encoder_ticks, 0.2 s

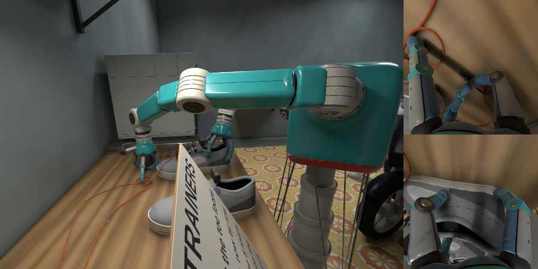R joints 92 8 -83 86 80 -58 -72, 370 172 53, 9 39 -92, -99 16 -3, 92, tips 0 -57 123, 59 0 123, 0 48 123, -54 0 123. L joints 89 37 -110 46 -61 67 50, 612 295 1, 0 1 -100, 86 50 1, 0, tips 0 7 111, 94 0 111, 0 -7 112, -93 0 111. Torso joints 458. Base. Camera 100 817 364, 43 -85 -30, -89 -45 -3
3094,2136,1109,3022,2957,1387,1224,92,0,-57,123,59,0,123,0,48,123,-54,0,123,3055,2469,797,2570,1357,2812,2614,0,0,7,111,94,0,111,0,-7,112,-93,0,111,458,0,0,2048

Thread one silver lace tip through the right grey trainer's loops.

3091,2137,1111,3019,2961,1388,1219,77,0,-19,117,13,-9,115,-1,9,112,-6,-8,109,3056,2470,797,2571,1358,2814,2613,0,0,2,108,93,0,111,0,1,107,-93,0,110,458,0,0,2048
